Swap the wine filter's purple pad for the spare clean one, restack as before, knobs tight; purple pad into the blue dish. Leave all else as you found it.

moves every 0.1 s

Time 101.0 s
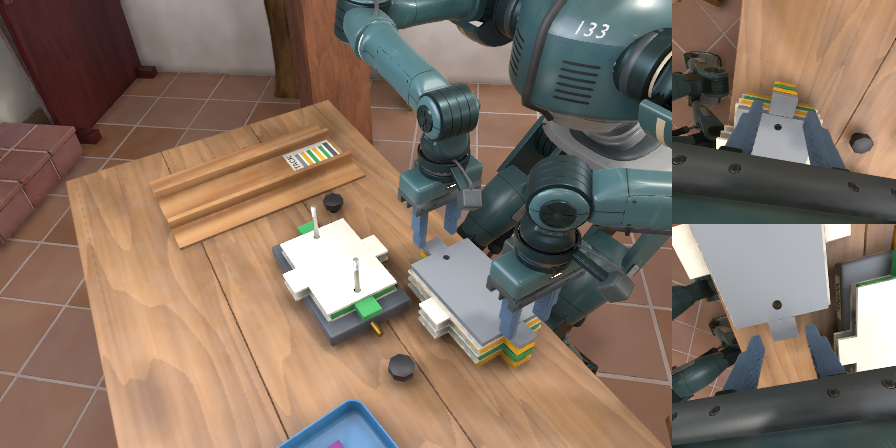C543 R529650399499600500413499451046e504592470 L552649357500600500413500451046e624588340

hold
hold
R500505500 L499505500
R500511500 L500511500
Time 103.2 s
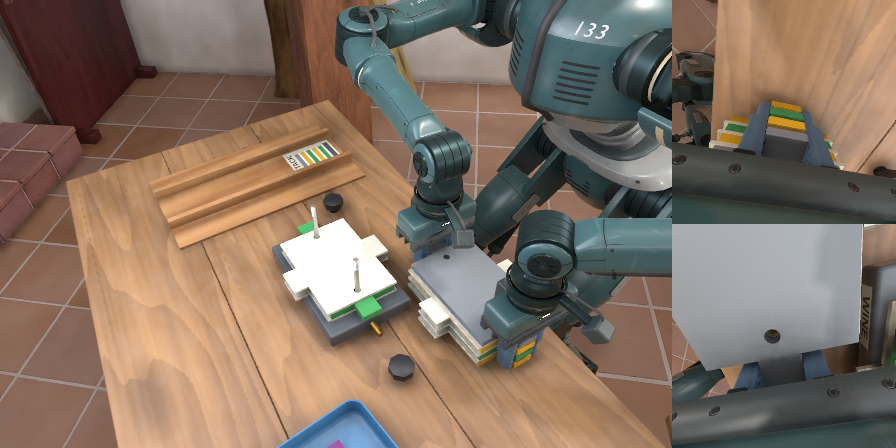C543 R529667399500600500413500451031e504601469 L552667356500600500413500450031e622594339

R500471500 L499471500e503487502
R500460500 L499459500
R500451500 L499450500
R499449501 L497448501
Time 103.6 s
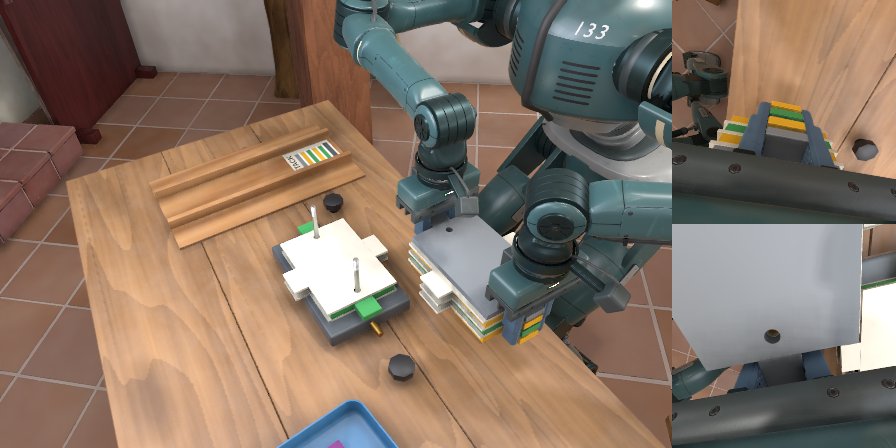C543 R529650399500600500413500451031e504594470 L552650356500600500413500451031e624589340

R492450503 L490449503
R483455506 L482453506
R471466509 L470464510
R462476512 L460475513
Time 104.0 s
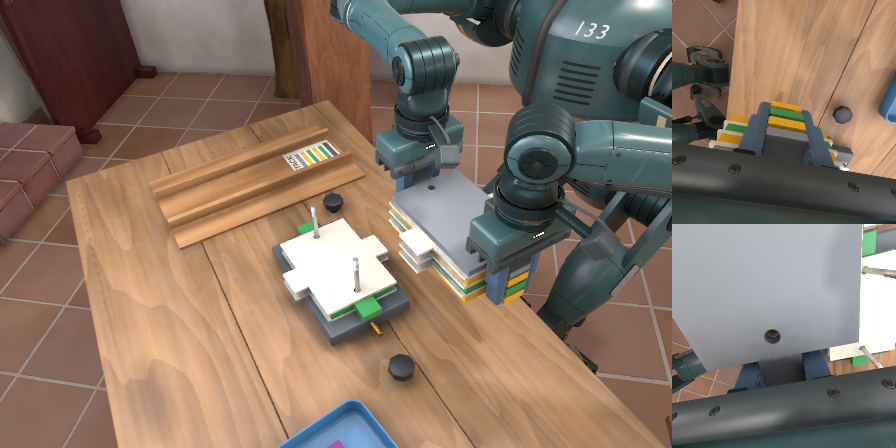C543 R522635401500600500413500451031e503586474 L545634358500600500413500451031e617582342

R456487514 L455487514e455484512
R454494515 L453494515e454489514
R454498515500500501500 L453498515e454494516
R454499514 L453499515e454496519
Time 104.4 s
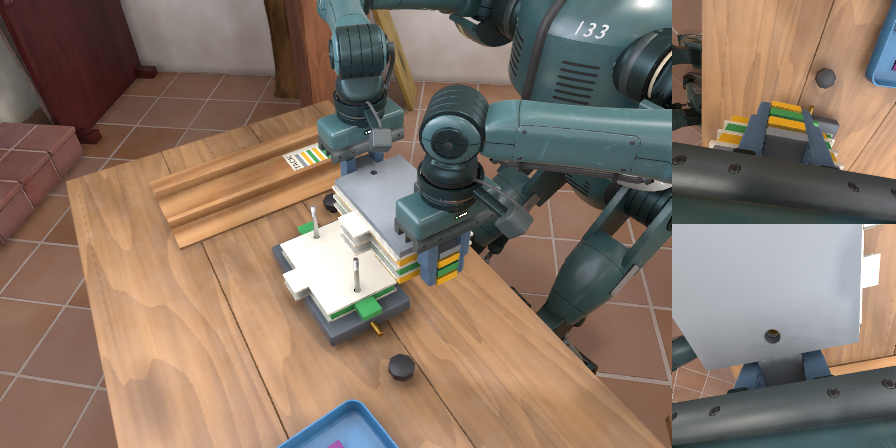C543 R500632408500600500413500451031e498586482 L523631365500600500413501451031e598577347

R454498514 L453498515e455498522
R456499514 L454499515e456501524
R462502512 L460502513e462503523
R470505509 L469506510
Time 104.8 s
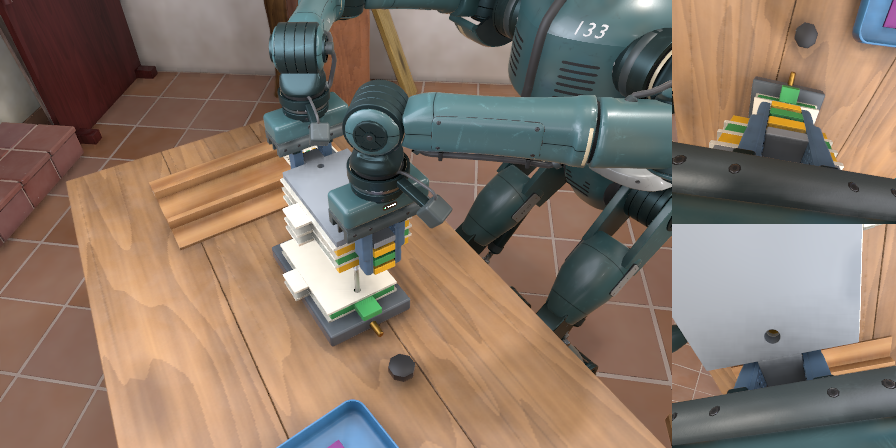C543 R482633414500600500413500452031e496587487 L505632370500600500412501452031e580577356

R483509504 L482509506
R494510501 L493510502
R500507499 L499506500
L501501500
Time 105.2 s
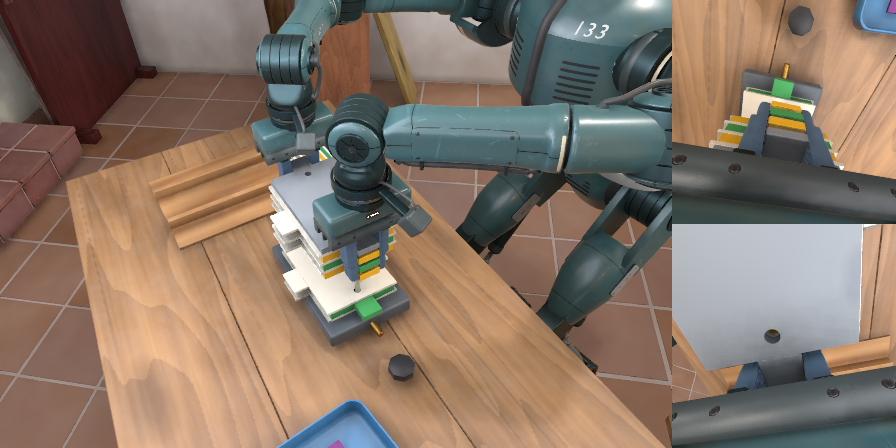C543 R479637414500600500413500451031e495589488 L502636371500600500413500451031e575580359

hold
hold
R503500499 L502499500
R503502499500499500500 L503502500
R503506499 L503505500
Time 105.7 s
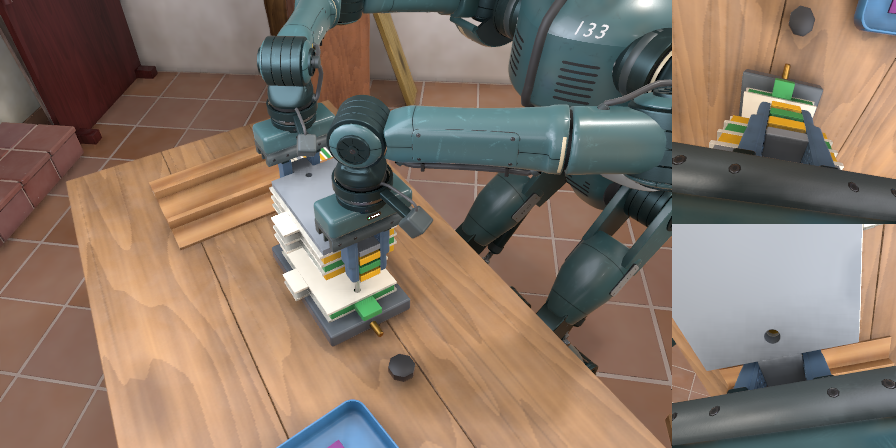C543 R479638414500600500413500451031e495590488 L502637371500600500413500451031e576580359

R502509499 L502508500
R502513499 L501513501
R501517500 L500517501
R501520500 L501519501
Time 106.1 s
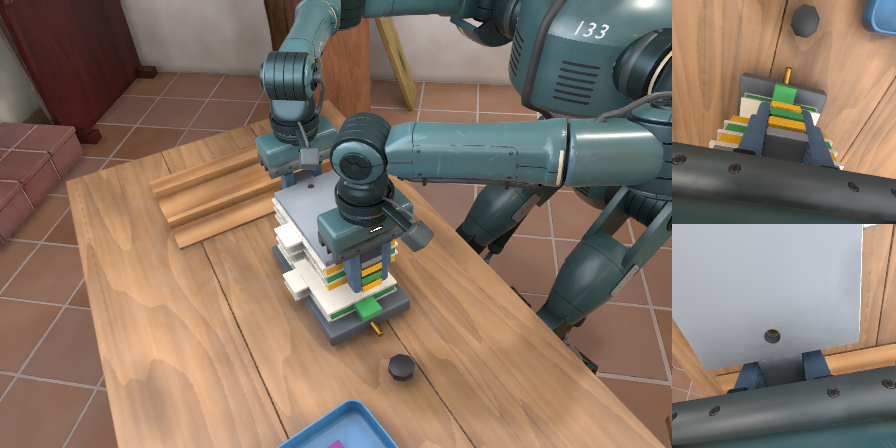C543 R479644414500600500413500451031e494593488 L502643371500600501413500451031e576583358

R501520499 L501519501
R502518499 L501518500
R501515500 L500515501
R501511500 L500511501
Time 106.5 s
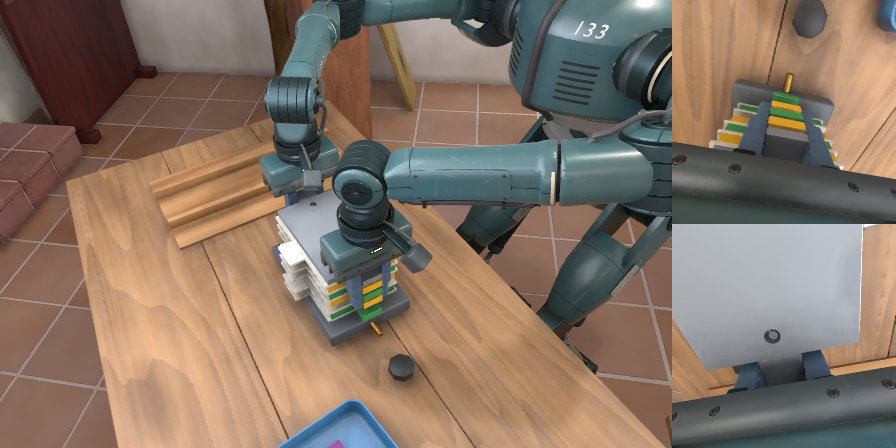C543 R479653414500600500413500451031e494597488 L502652371500600500413500451031e575587357

R501507500 L501507501
R501502499
hold
R501498500 L500498501
hold
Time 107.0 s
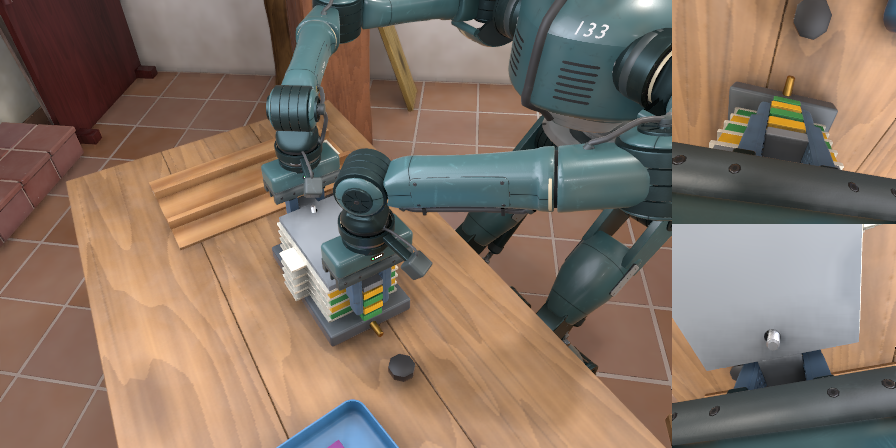C543 R479655414500600500413500451031e494598488 L503654371500600500413500450031e575588357

R501500500500500500514 L500500501500500500514
hold
hold
hold
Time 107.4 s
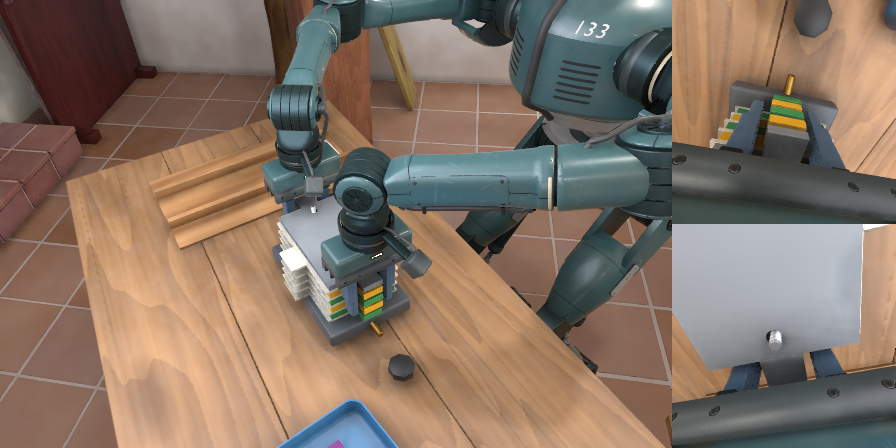C543 R479655414500600500413500450045e494598488 L502654372500600500413500450045e575588357

R500500500 L500500499
R500494500 L500495500
R500487500 L500488500
R500475500 L500476500
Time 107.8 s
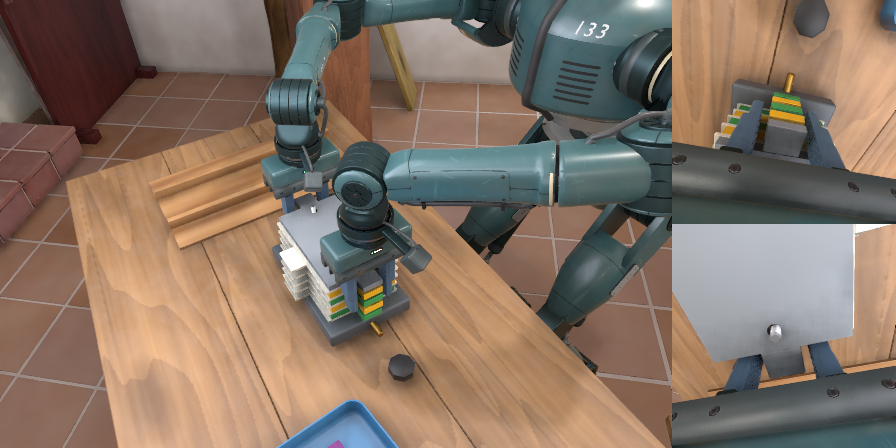C543 R479653414500600500413500450045e494597488 L502652372500600500413500450045e575587357

R500466501 L500466499
R501463502 L501463499
R502467504 L502468497
R505478513 L505478488
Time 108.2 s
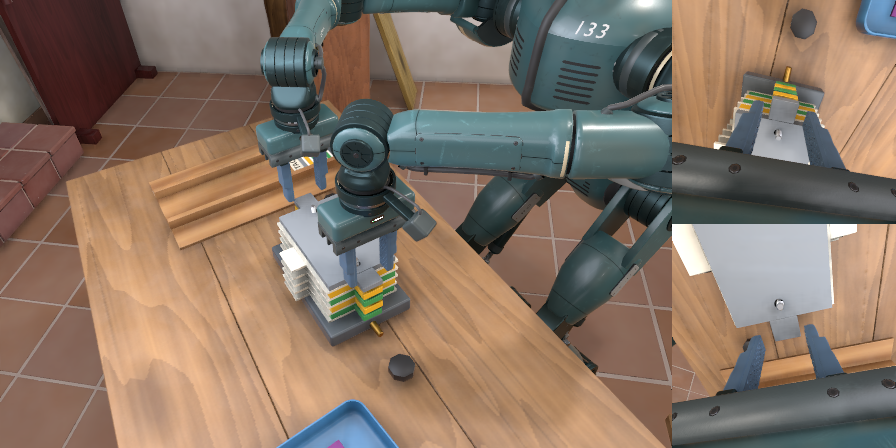C543 R480637415500600500413500450045e494590489 L503637371500600500413500451045e576581358

R510489523500500500504 L510489478500500500504
R514498535e491493538 L515497467
R517504541e491497544 L518504461
R516517540 L517516462
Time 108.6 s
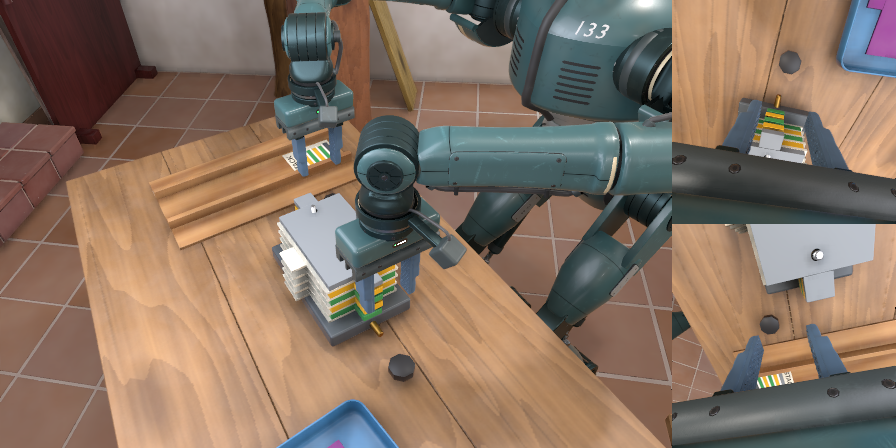C543 R486637430499600499413499450049e491588503 L509636357500600500413500450049e583581353

R513531533 L514530469
R508540520501501499500 L508538482
R504539508 L504538493
R501530501 L501529500
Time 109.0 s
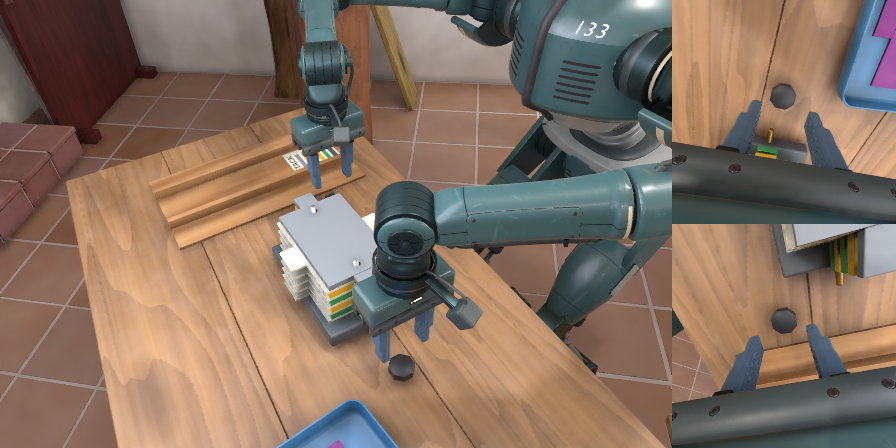C543 R489652437500600500413500451049e489595513 L513651350500600500413500450049e587587349

R500519500 L500518500
R500508500 L499507500
R500503500 L500502500
hold
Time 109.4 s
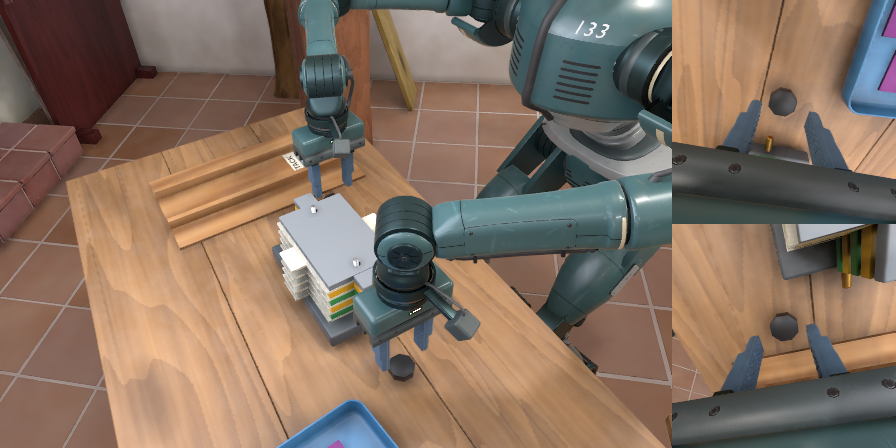C543 R489656437500600500413500451049e489597512 L513655350500600500413500450049e586589349

hold
R500505500 L500505500e498499501
R499510501 L499511501
R499518502 L499518502
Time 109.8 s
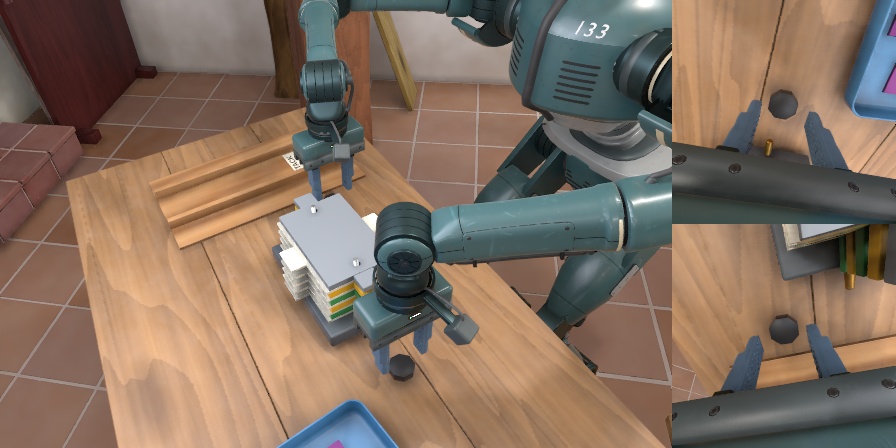C543 R489658437500600500413500451049e489598512 L512657350500600500413500450049e586590349

R499522502 L499522502
R499520501 L500520501
R499513500500500500460 L500514500500500500460
R500507500500500501460 L500507500500500500460
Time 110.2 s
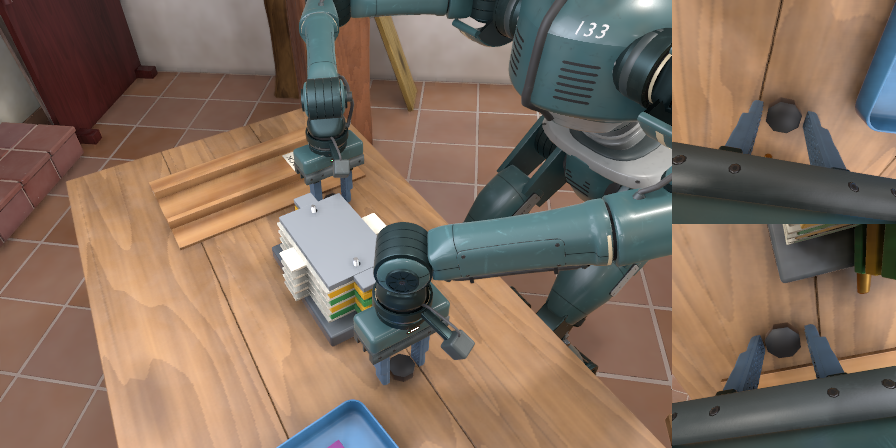C543 R488666438500600500413500451041e489602513 L512665351500600500413500450041e585593349

R500503500500500500460 L500502500500500500460
R500500500500500500464 L500499500500500500464
hold
hold
R500499500 L500499500
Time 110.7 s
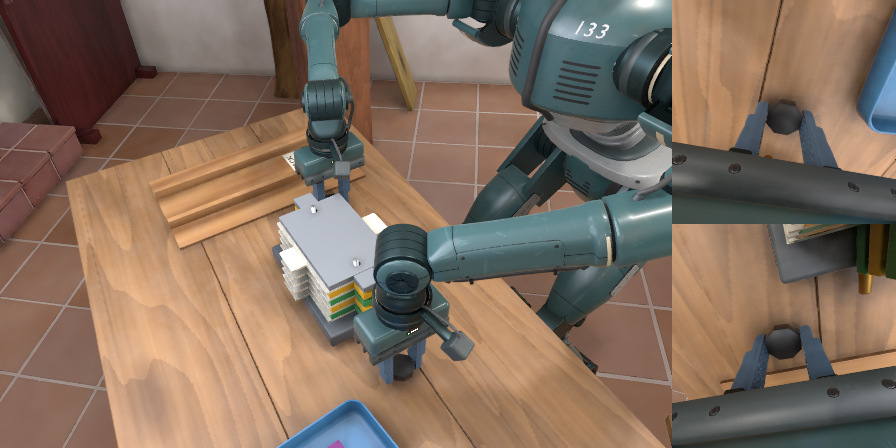C543 R488666438500600500413500451035e489602512 L512665351500600500413500450035e585593349

R500494500 L500494500
R500487500 L500487500
R501474500 L500476500
R500463500 L500465500
